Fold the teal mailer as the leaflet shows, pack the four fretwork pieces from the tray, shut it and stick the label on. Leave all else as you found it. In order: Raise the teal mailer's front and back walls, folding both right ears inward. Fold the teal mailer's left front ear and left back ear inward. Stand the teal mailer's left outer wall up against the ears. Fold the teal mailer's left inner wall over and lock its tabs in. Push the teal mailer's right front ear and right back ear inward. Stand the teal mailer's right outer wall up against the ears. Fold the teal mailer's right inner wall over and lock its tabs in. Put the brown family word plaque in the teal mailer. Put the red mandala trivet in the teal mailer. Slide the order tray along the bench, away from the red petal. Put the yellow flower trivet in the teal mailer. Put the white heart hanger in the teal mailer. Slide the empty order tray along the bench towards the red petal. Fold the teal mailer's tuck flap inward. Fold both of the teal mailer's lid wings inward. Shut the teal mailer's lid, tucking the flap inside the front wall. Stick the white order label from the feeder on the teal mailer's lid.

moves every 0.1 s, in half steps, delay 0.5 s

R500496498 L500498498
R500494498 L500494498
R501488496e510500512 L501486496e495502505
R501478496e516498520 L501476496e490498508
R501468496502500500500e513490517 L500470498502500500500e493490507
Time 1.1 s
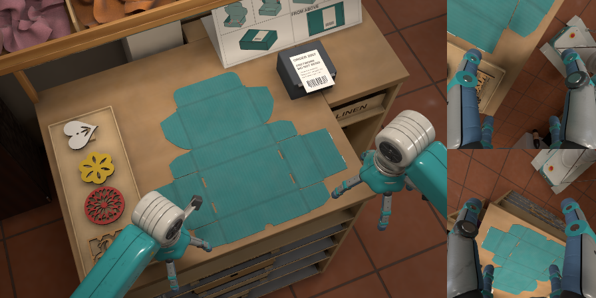C563 R563734347500600501401500489126t500427623i572500623m500572623r428500623e607708296 L465760325500600500600500510126t500573623i573500623m500427623r427500623e427721265

R501462496e505484513 L501464496e495480505
R501454496e500480512 L499454496e497474505
R500448498e492478511 L500448498e501470506
R498446498e484474507 L500446498e503468507
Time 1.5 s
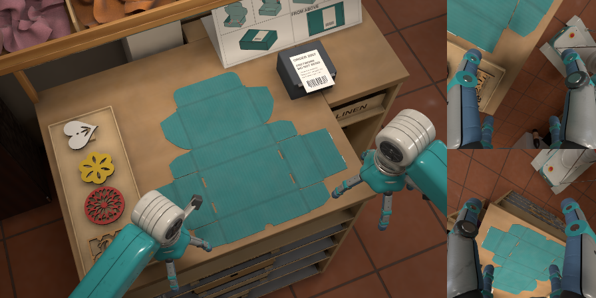C563 R563731347500600500401500489126t500427623i572500623m500572623r428500623e608707298 L465757325500600500600500510126t500573623i573500623m500427623r427500623e426721266

R498450498e486466497 L500448498e503466505
R500454498e489460492 L500454498e502466502
R500456498e491460492 L500458498e502464500
R500456498e491460492 L500456498e502464500
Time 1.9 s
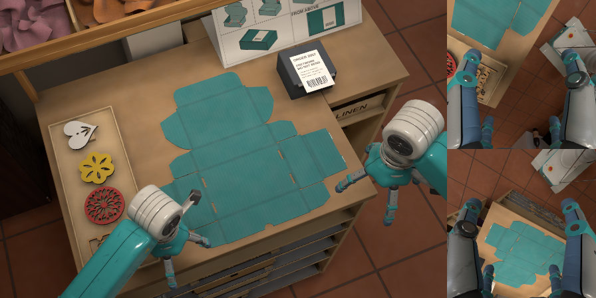C563 R563722346500600501401500489126t500427623i572500623m500572623r428500623e608703300 L465748324500600500600500510126t500573623i573500623m500427623r427500623e425715267

R500456498e489460492 L500454498e502464502
R500458498e493462493 L500458498e502466502
R500456498e489460492 L500458498e502466502
R500458498e489460492 L500458498e502466502
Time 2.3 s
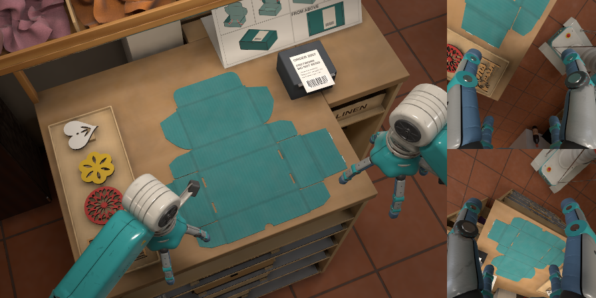C563 R563711346500600501401500489126t500427623i572500623m500572623r428500623e605695299 L465738324500600500600500510126t500573623i573500623m500427623r427500623e426708268

R498458498e491462494 L500458498e502466500
R500456500e487462493 L500456498e502466502
R500454500e484458491 L500454500e502464502
R500456498e491460494 L498458498e502464502
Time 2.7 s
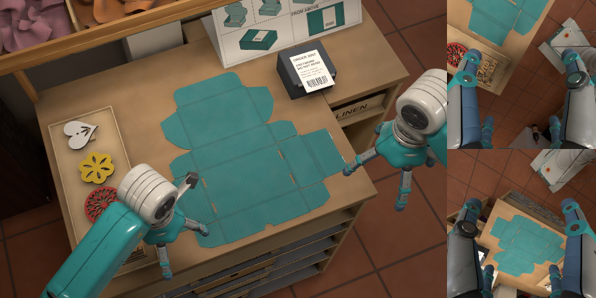C563 R563703346500600501401500489126t500427623i572500623m500572623r428500623e603686297 L465729324500600500600500510126t500573623i573500623m500427623r427500623e426700268

R500456498e491462494 L500456498e502464502
R500456498e489462494 L500456498e502464502
R500458498e495462497 L500458500e502466502
R500458498e496464497 L500460498e501468504
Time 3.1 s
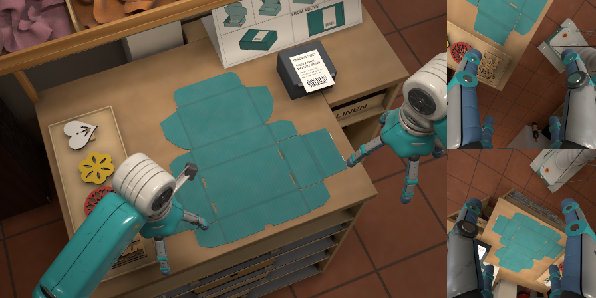C563 R563692347500600501401500489126t500427623i572500623m500572623r428500623e600677296 L465719325500600500600500510126t500573623i573500623m500427623r427500623e426692268

R500456500e491462496 L500456498e501466504
R500454500e491460496 L500454498e501464504
R498452498e493458496 L500454498e501462504
R500454498e495458497 L500454498e501464504
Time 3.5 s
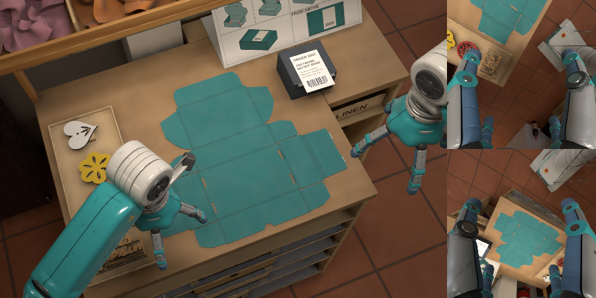C563 R563685347500600501401500489126t500427623i572500623m500572623r428500623e598669294 L465711325500600500600500510126t500573623i573500623m500427623r427500623e427684269

R500454500e495460497 L500454498e501464506
R500456500e496460499 L500456500e501466506
R500460498e500460500 L500462500e499468506
R500468498e506462499 L500470498498500500500e497476505
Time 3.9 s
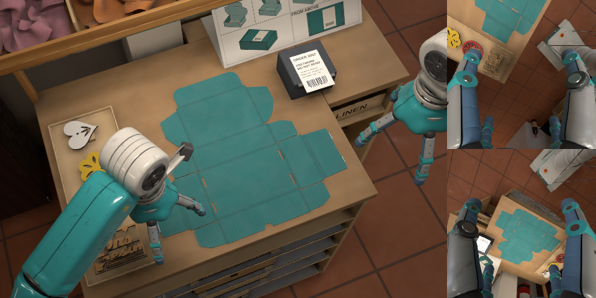C563 R563675347500600501401500489126t500427623i572500623m500572623r428500623e596660294 L465702325500600500600500510126t500573623i573500623m500427623r427500623e427676270

R500478498e504474499 L500478498e499488506
R500488500e498488500 L500488498e499500506
Re496498499 Le499506506
hold
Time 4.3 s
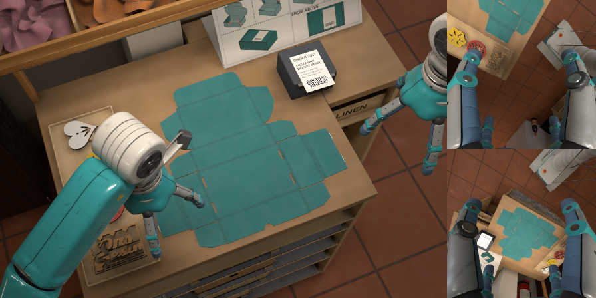C563 R563667347500600501401500489126t500427623i572500623m500572623r428500623e595651293 L465693325500600500600500510126t500573623i573500623m500427623r427500623e427669271

hold
hold
E499508
E496532
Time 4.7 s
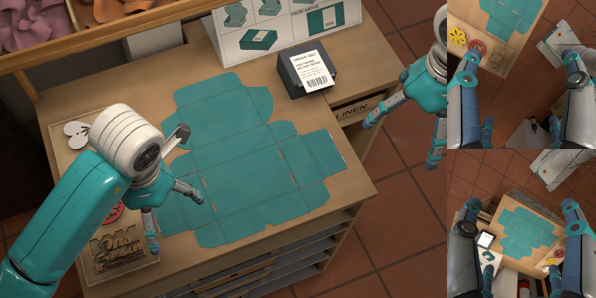C563 R563664347500600501401500489126t500427623i572500623m500572623r428500623e595647293 L465691325500600499600500510126t500573623i573500623m500427623r427500623e426668272

E491566
E487597
E484615
E484614
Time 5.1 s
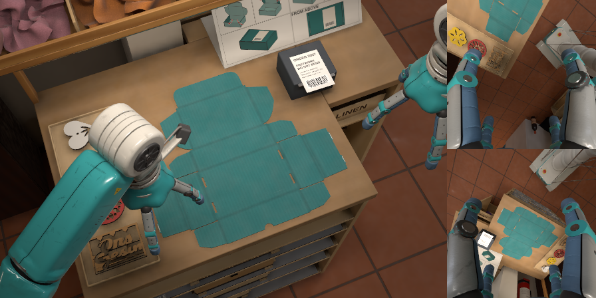C563 R563664347500600501401500489126t500427623i572500623m500572623r428500623e595647293 L465690325500600499600500510126t500573623i573500623m500427623r427500623e427668272

E487595
E492560
hold
hold
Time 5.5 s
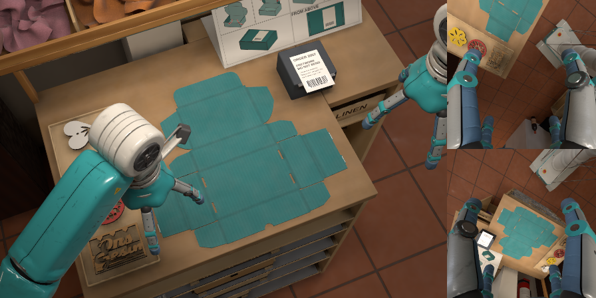C563 R563664347500600501401500489126t500427623i572500623m500572623r428500623e595647293 L465690325500600499600500510126t500573623i573500623m500427623r427500623e427668272

hold
hold
hold
hold
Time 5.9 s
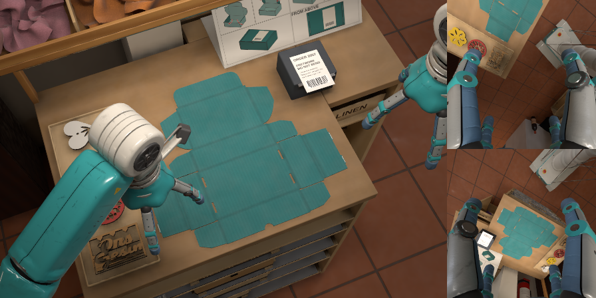C563 R563664347500600501401500489126t500427623i572500623m500572623r428500623e595647293 L465690325500600499600500510126t500573623i573500623m500427623r427500623e427668272

R505514490498506502500t500503500i497500500m500497500r503500500 L509508495502514500500t500497500i496500500m500503500r504500500e497496494
R508532485498510502500t500512500i489500500m500489500r511500500e572464487 L517520490502530500500t500488500i488500500m500512500r512500500e493492487
R510536479500512502500i489500500m500488500r512500500e573474491 L522522486502534502500t500488500i488500500m500512500r512500500e493490487
R508536479500512502500t500510499i490500499m500490499r510500499e563486496 L521522488504536502500t500490500i489500500m500511500r511500500e495496489
R509550475498516502500t500507499i490500499m500490499r510500499 L524534486504546500500t500494500i489500500m500511500r511500500e492508495
R513572467498522504500t500505500i489500500m500489500r511500500e579494496 L534546481504562500500t500495500i489500500m500511500r511500500e490518501
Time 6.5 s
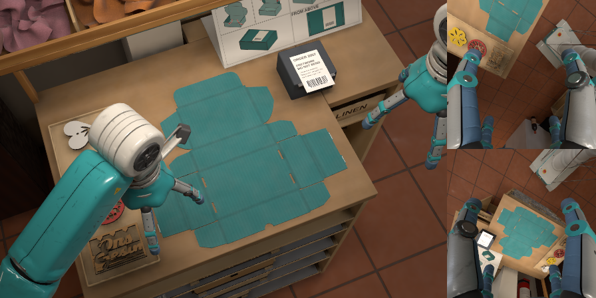C563 R563665347500600501401500490126t500428623i572500623m500572623r428500623e598645292 L465691325500600500600500508126t500573623i573500623m500427623r427500623e426668272

R518582462498524504500t500505500i488500500m500488500r512500500e583502498 L542554478504574500500t500495500i489500500m500511500r511500500e489524505
R520584460498524504500t500506500i488500500m500488500r512500500e569502497 L545554476504578500500t500494500i489500500m500511500r511500500
R518588460498526504500t500507500i488500500m500489500r511500500e557502492 L543556476504578502500t500493500i489500500m500511500r511500500
R516586459498526504500t500508500i495500500m500495500r505500500e547502491 L540558478506576503500t500492500i488500500m500511500r512500500
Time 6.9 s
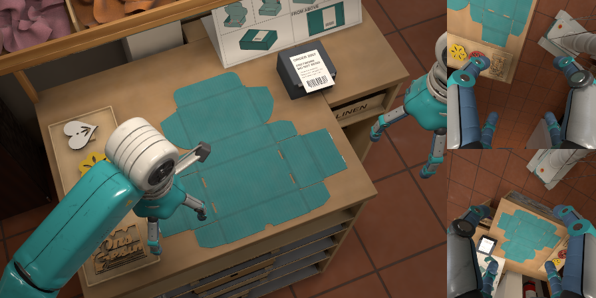C563 R565674343498600500400498499104t500441623i559500623m500559623r441500623e613641290 L470697323499600502598501481104t500559623i558500623m500441624r442500624e425667270

R518586460497526506500t500509500i495500500m500496500r505500500e539504492 L542558478504576498500t500491500i488500500m500512500r512500500
R518586460497526506500t500509500m500497500r503500500e536508498 L542556478502576496500t500491500i488500500m500512500r512500500
R518586460496526504500t500502500i493500499m500493499r507500499e539520508 L542556478502578496500t500489500i487500500m500513500r513500500
R518586462496524504500t500510499i481500496m500481496r519500496 L542556478502578496500t500488500i489500500m500512500r511500500e502544522
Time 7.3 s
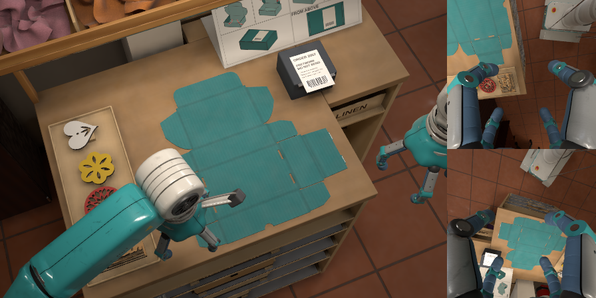C563 R568692335495600499402496517083t500448623i545500623m500545623r455500623e628641289 L479709318500600505573503432084t500552624i545500624m500455624r455500624e423672271

R518586462498524504500t500504499i495500499m500495499r505500499 L542556480502576496500t500487499i494500499m500506499r506500499e507550527
R516584459498526504500t500501500i506500501m500506501r494500501 L542556478502576496500t500487499i496500499m500505499r504500499e507546525
R516584459498526504500m500510502 L543556476504578496500t500495498i491500497m500509497r509500497e510540523
R518584462498526504500e505514513 L542556478504576496500t500489495i480500491m500520491r520500491
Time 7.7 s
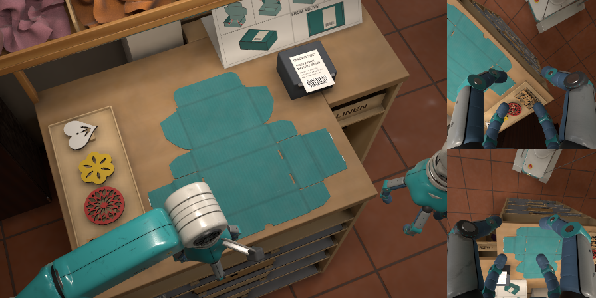C563 R572712327491600498407492537067t500459623i539500623m500539623r461500623e637643289 L488722314505600507524505403059t500541624i531500624m500468624r469500624e423679275

R513562471498518504500e507518515 L532542485502556496500t500498500i498500499m500502499r502500499
R508526485500508502500e505510507 L513518493500526498500t500492498i492500497m500508497r508500497
Lt500502503i511500505m500489505r489500505
Lt500500501i501500501m500499501r499500501
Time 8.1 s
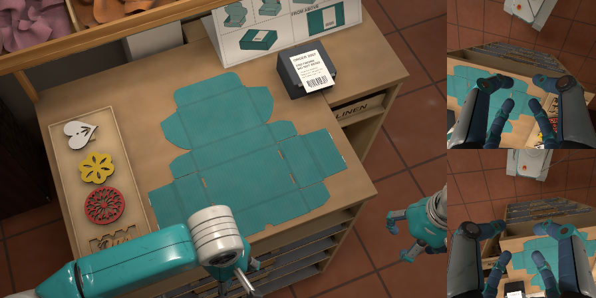C563 R576731319488599498416491554058t500462623i534500622m500534622r466500622e640645290 L498735309511599504466508406034t500525623i523500623m500477623r477500623e425689280

L500496498t500503502i509500503m500491503r491500503
R500498500
hold
L500494498
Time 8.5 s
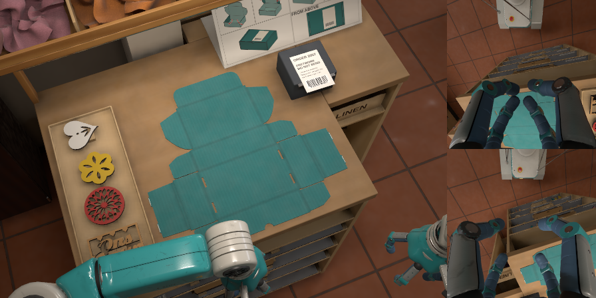C563 R578742314486599499423490563063t500461623i539500623m500538623r461500623e641648292 L503742307514599501437510423017t500518621i512500619m500488619r488500619e427693283

hold
hold
hold
B505500498
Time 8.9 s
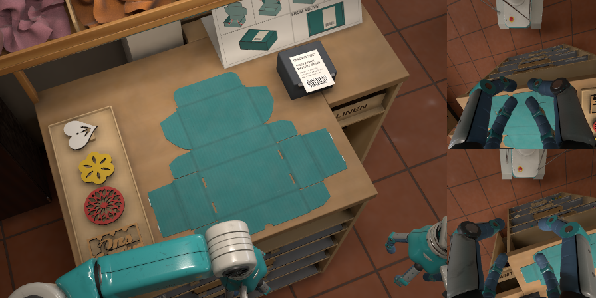C563 R578742314486599499423490563063t500461623i539500623m500538623r461500623e641648292 L503742307514599501438510422028t500521623i520500622m500480622r480500622e427693283

B517500494
B531500488
B544499482
B552499478
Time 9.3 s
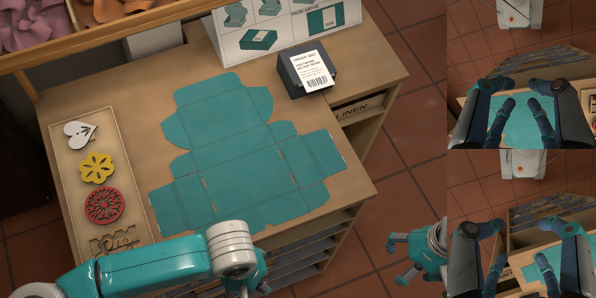C563 R578742314486599499423490563063t500461623i539500623m500538623r461500623e641648292 L503742307514599501438510422029t500521623i521500623m500479623r479500623e427693283

L502498502 B553499479
L500496494 B548498484
B540498490
B526497498
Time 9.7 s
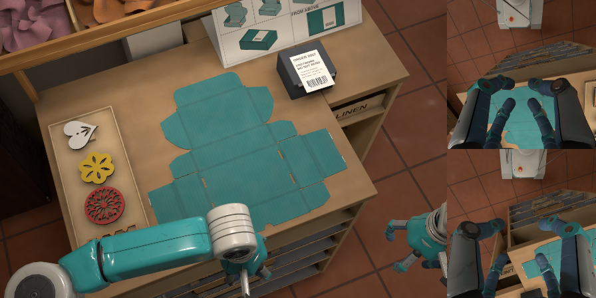C563 R579742325486599499425490565063t500461623i539500623m500538623r461500623e641648302 L504742320514599501436510424029t500521623i521500623m500479623r479500623e427693299

B512497506
B510497518
B516497530
B524498550
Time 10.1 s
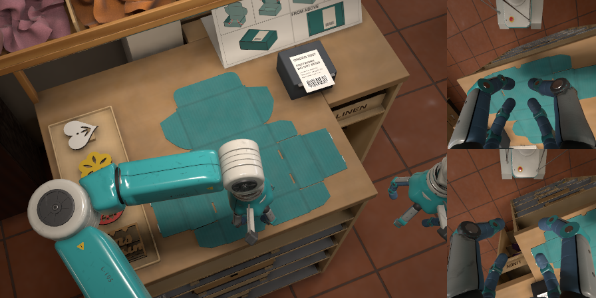C563 R583742344486599500429490570063t500461623i539500623m500538623r461500623e644648316 L508742344514599500431510428029t500521623i521500623m500479623r479500623e430693327

R498502510 L498502508 B530499568
R496498502 B533500581
L498496496 B534503578
B532506565
